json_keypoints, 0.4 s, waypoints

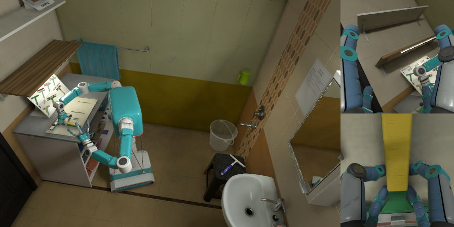R 550 -147 23, -2 6 -100, 96 29 0, 38, tips 0 -25 121, 25 0 122, 0 26 122, -25 0 121. L 366 231 332, 32 -79 52, -95 -26 18, 126, tips 0 73 123, 73 0 123, 0 -73 123, -73 0 123. Base. Camera 106 1469 1541, -25 -69 -68, -96 28 7
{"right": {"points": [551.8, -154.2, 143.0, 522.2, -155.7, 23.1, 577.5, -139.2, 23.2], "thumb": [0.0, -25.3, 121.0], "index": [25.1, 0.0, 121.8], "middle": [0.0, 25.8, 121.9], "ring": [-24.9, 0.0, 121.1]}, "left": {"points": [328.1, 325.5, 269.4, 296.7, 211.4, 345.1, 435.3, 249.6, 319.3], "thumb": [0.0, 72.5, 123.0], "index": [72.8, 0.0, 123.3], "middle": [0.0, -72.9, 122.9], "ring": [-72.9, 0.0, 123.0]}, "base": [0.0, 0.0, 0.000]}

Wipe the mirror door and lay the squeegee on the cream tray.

{"right": {"points": [551.3, -154.2, 139.6, 529.3, -153.7, 19.8, 570.2, -141.5, 19.9], "thumb": [0.0, 1.8, 105.1], "index": [-15.9, -8.0, 87.8], "middle": [2.0, -8.2, 99.9], "ring": [11.1, -10.0, 97.2]}, "left": {"points": [328.0, 325.5, 269.4, 296.6, 211.4, 345.1, 435.2, 249.7, 319.3], "index": [73.1, 0.0, 122.8], "ring": [-72.8, 0.0, 123.0]}, "base": [0.2, 0.0, 0.000]}
